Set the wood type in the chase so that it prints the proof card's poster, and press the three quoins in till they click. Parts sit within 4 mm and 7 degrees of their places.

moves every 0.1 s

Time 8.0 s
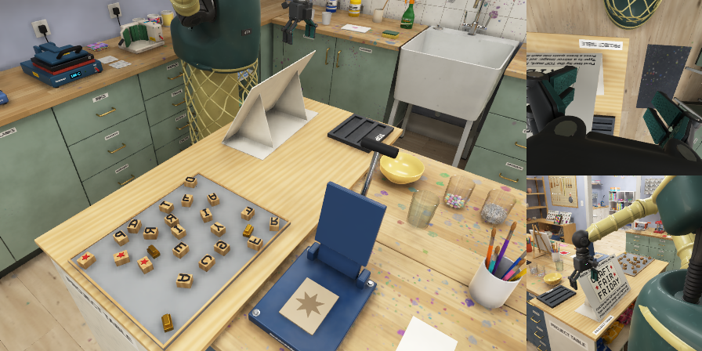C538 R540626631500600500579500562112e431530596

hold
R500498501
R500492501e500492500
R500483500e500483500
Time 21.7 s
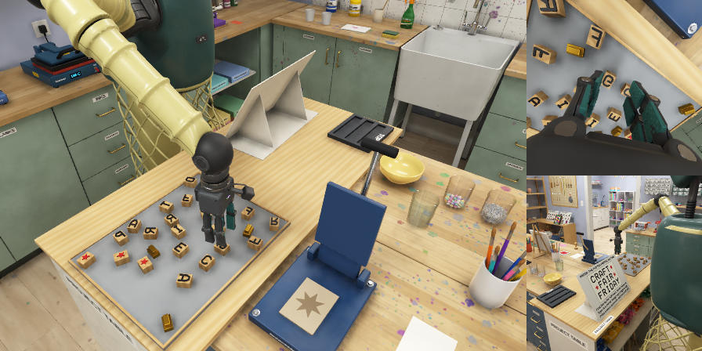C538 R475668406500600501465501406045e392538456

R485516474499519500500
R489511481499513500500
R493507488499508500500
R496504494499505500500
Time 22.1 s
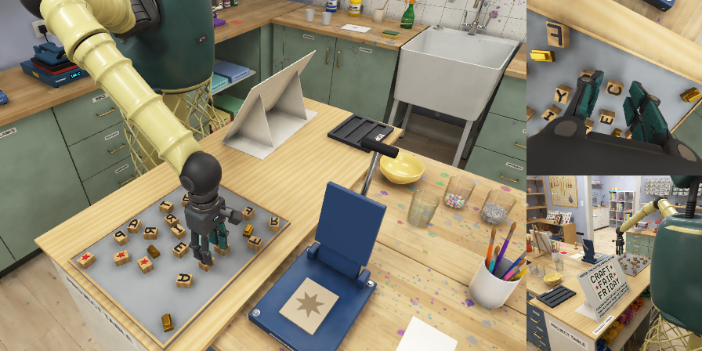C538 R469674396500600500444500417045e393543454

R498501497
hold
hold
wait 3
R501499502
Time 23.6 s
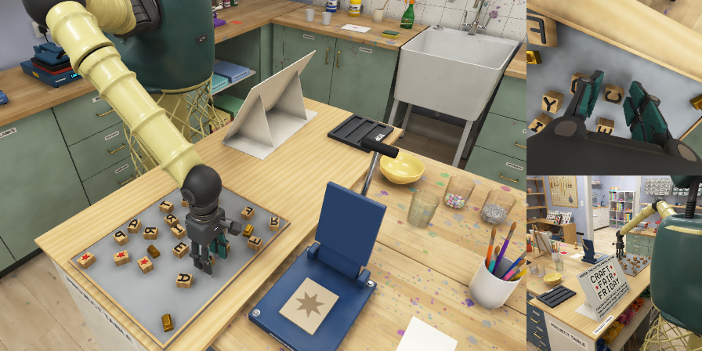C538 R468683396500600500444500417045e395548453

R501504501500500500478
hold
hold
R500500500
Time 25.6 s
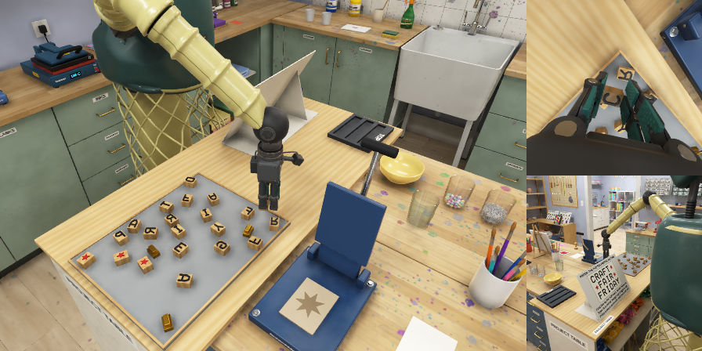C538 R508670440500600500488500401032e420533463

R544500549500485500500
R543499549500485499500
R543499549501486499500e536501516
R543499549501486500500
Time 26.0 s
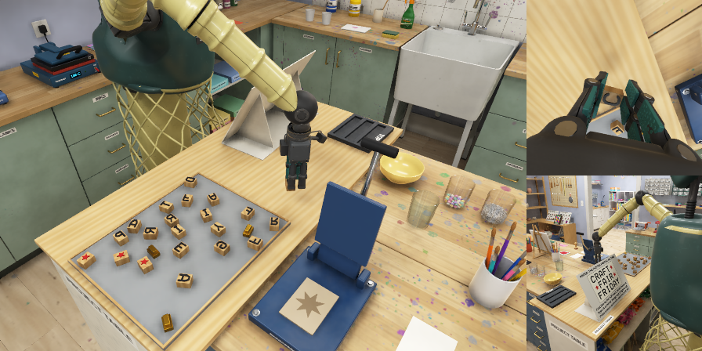C538 R528670461500600500511500401032e437533470

R544500549500485500500
R544500549500485499500
R544499549500485499500e537507521
R543500549500485500500e538508523
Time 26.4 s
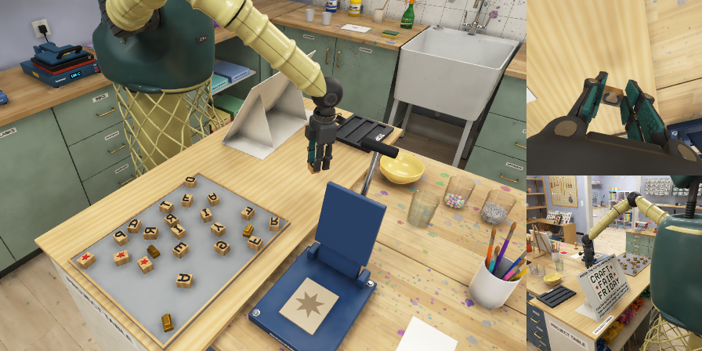C538 R547670483500600500533500406032e454536478

R544500549500485500500e537510524
R544500549500485499500e536512524
R544500549501485499500e535514525
R543500549501485499500
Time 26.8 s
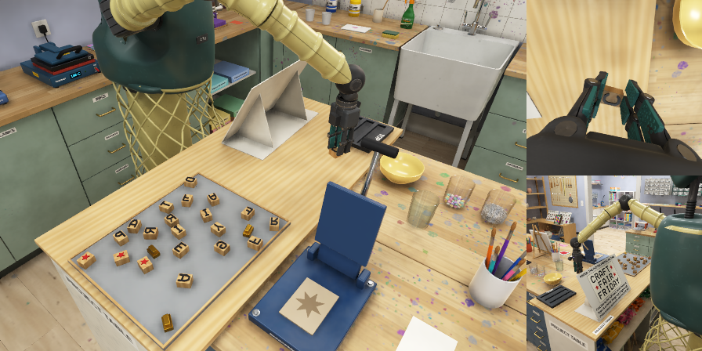C538 R565670502499600500552500414032e471542489

R543500549500486500500
R544501549500487499500
R543503549500488499500e534519534
R538507543500491499500e531519534
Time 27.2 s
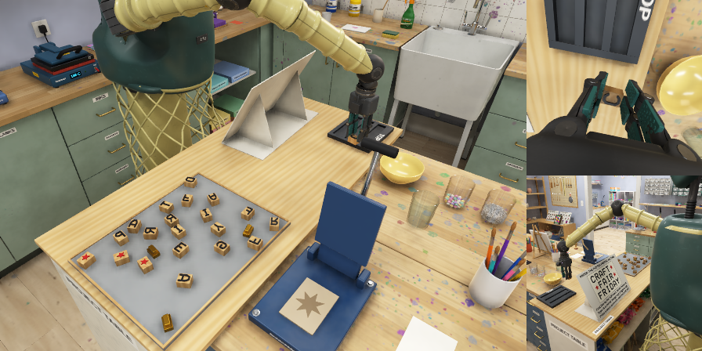C538 R587671526499600500570501429032e486551503

R531510536500494499500
R523511527500496499500
R517509519500497499500
R511507512
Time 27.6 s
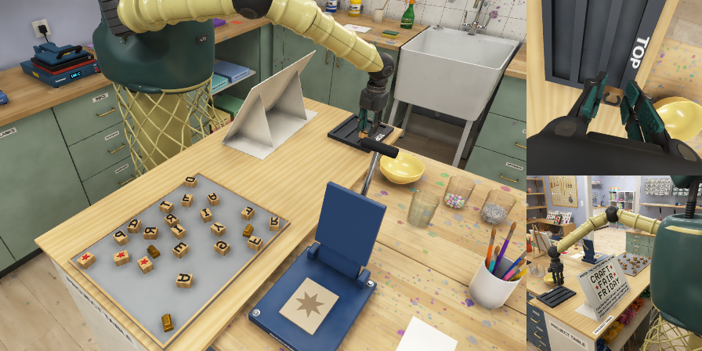C538 R598675538500600500575501434032e496559513

R506505507
R502503504
R501502501
R500501500
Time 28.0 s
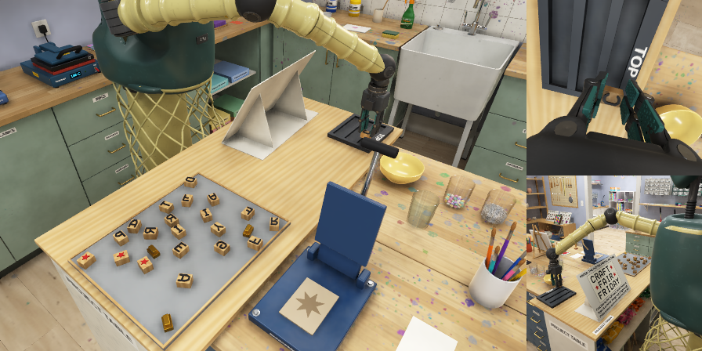C538 R600677540500600500575500434032e497561515

R500502500
hold
hold
hold
hold
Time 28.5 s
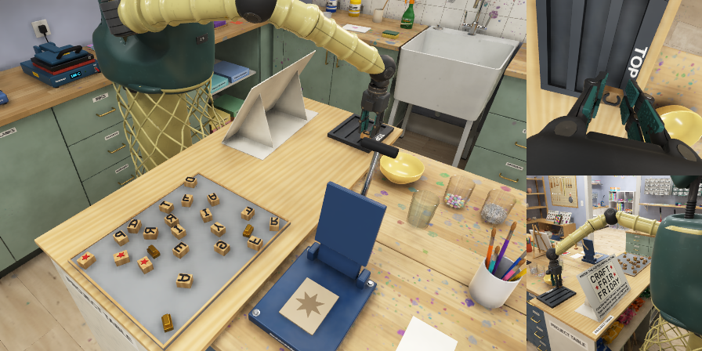C538 R600677540500600500575500434032e497561515

hold
R499500500
R499500499
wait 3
R500500501
hold
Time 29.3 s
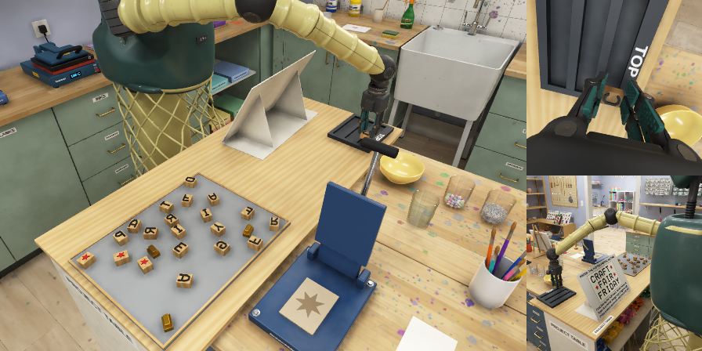C538 R600678540500600500575500434032e497561515

hold
R500500500
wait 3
R497500500
R494502499499500499500
R495507499496500496500
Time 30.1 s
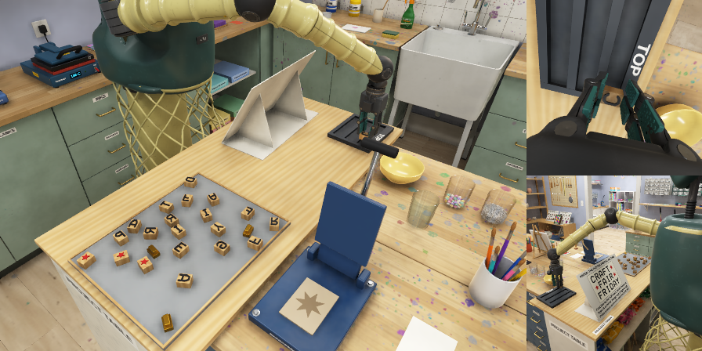C538 R598678540502600499575498434032e497560514

R497511500493500493500
R499510502494500493500
R499506502496500495500
R498502501
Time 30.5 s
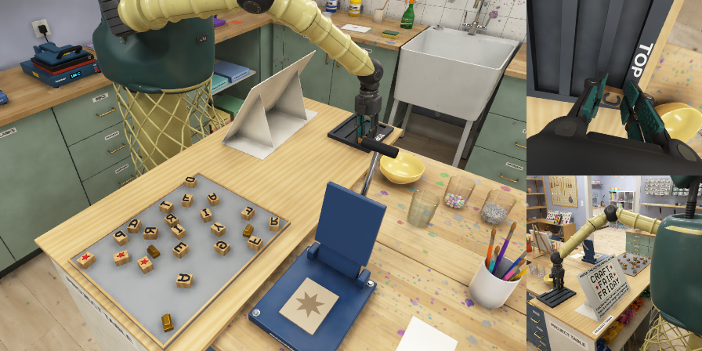C538 R598682540510599491575487435032e497556517

R497501501500500501500
R499503500504500504500e501509497
R501504499506500507500
R501504498506500507500
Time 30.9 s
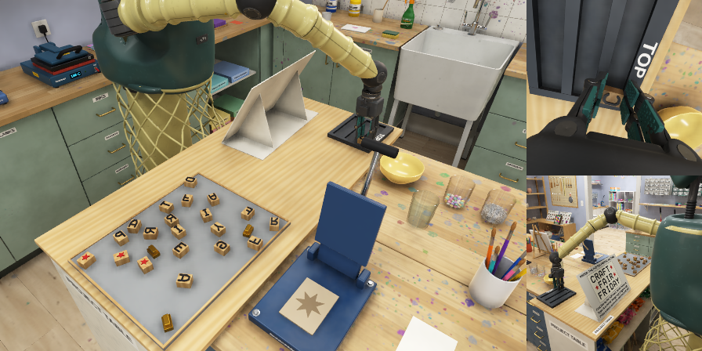C538 R598683540503600497575496435032e497560516

R500503497505500505500
R498502496
R497501496
R498502498
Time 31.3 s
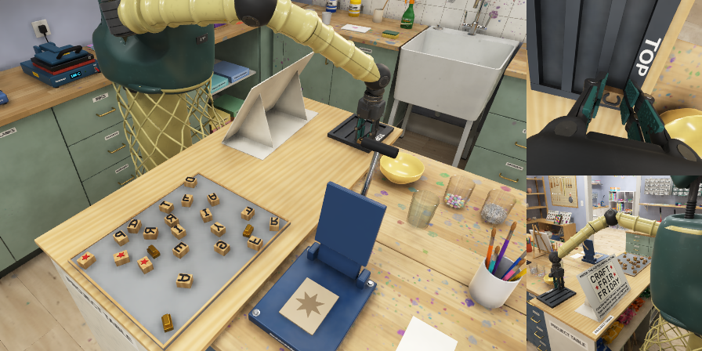C538 R597684539501600500576500435032e497563513

R499503499
R499504499
hold
hold
R499503499500500501515
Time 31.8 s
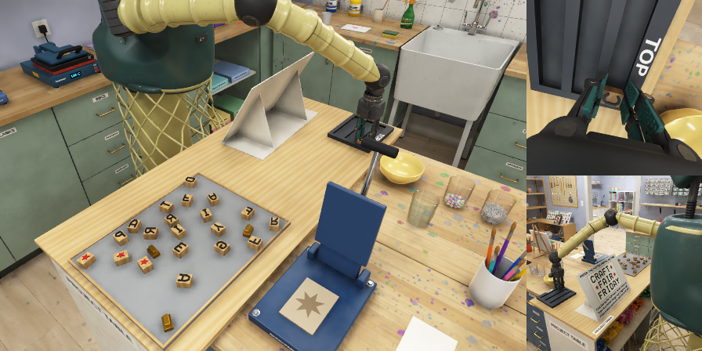C538 R597684539500600500576500435033e497563514

R499502499500501501505
hold
R500497500
R500489501
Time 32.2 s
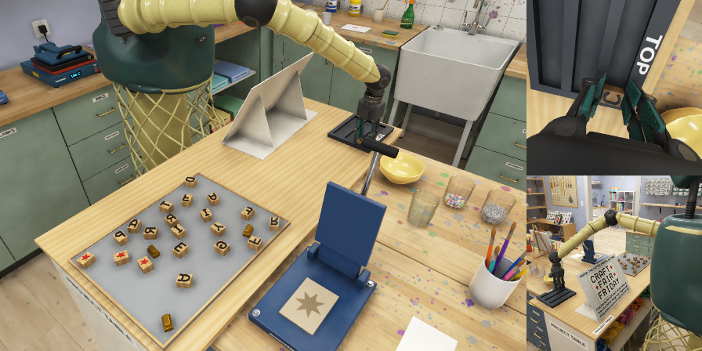C538 R597684538500600500575500434037e497564513

R500481500
R499476499
R498476497500500500508
R493481490500502500500
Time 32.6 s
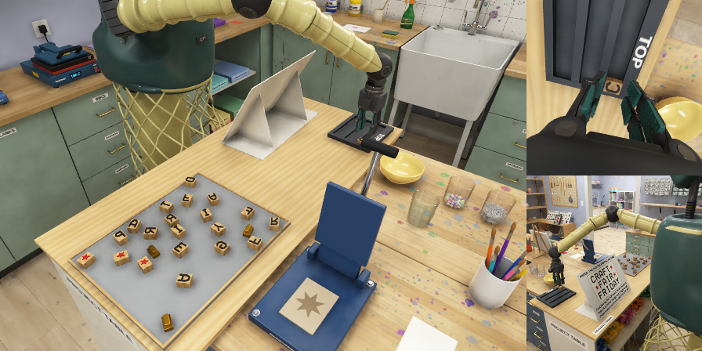C538 R596674537500600500575500434041e495558512

R487488480500505500500
R478495467500509500500e482484479
R470498456500511500500e476482473
R464499449500513500500e471484468
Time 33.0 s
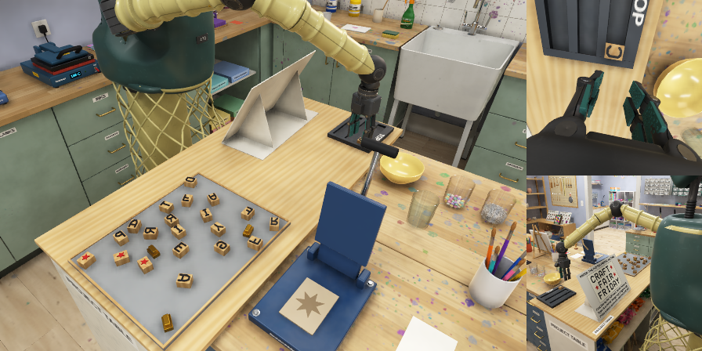C538 R585672521501600499565499424046e487550503

R461500445500514501500e467486466
R460499443501514501500e466487467
R460499443500514500500
R460499444500514500500
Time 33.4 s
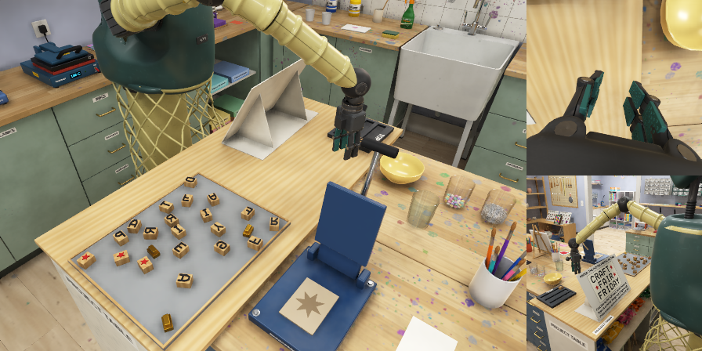C538 R567672496501600500547499412046e471544489

R460499444500514501500
R460500443500515501500e466492475
R460500443500515501500e466493477
R460499444500514500500e465496477
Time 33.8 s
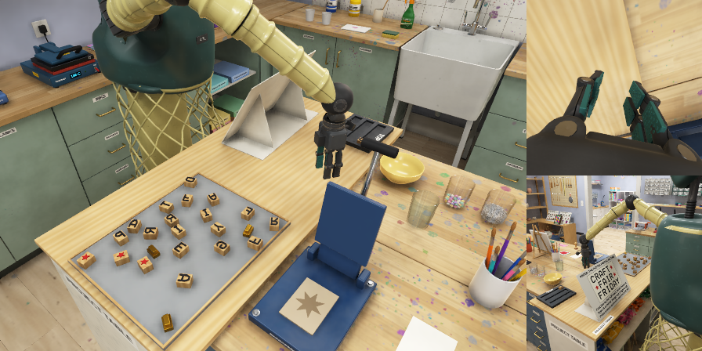C538 R549672471500600500526500403046e455541477

R460500444500514500500e465498478
R460500444499514501500
R461499445499514501500
R462500450500513500500
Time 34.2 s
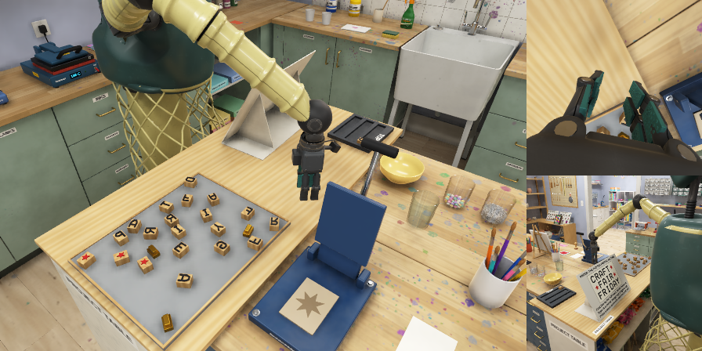C538 R533672449500600500507500400046e439541467

R462502456500511500500e470501486
R466506466499508501500
R473509476499506501500
R481509485500504500500
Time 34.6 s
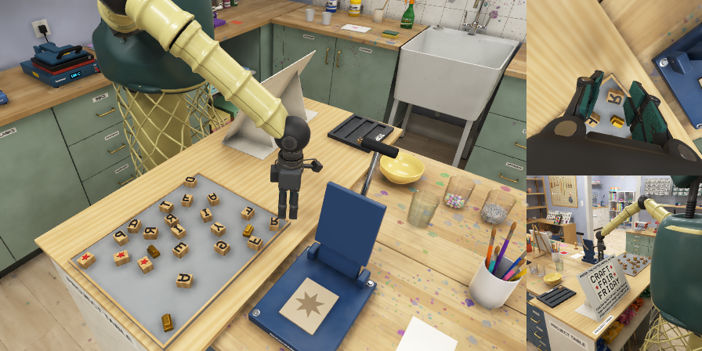C538 R518674434500600500493500400046e428542462

R485507491500503500500
R490505496
R495504500
R498502501
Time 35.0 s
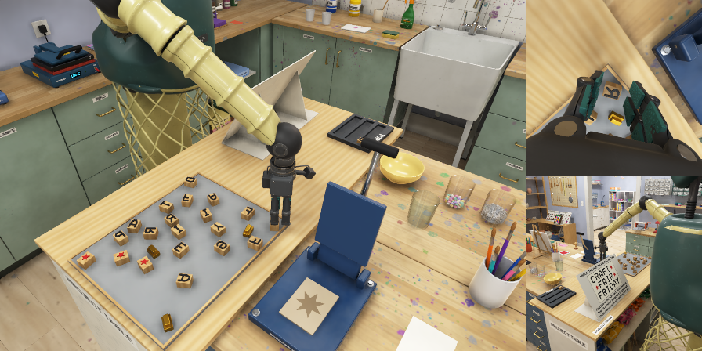C538 R513677431500600500491500400046e425543460

R499501501
hold
hold
hold
hold
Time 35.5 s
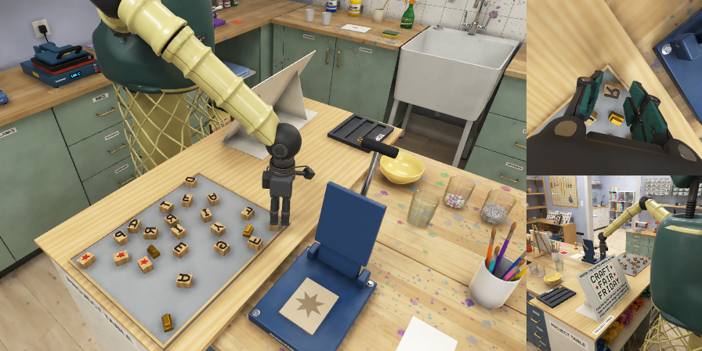C538 R513677431500600500491500400046e424543460

hold
R501499501
hold
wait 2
R499504501
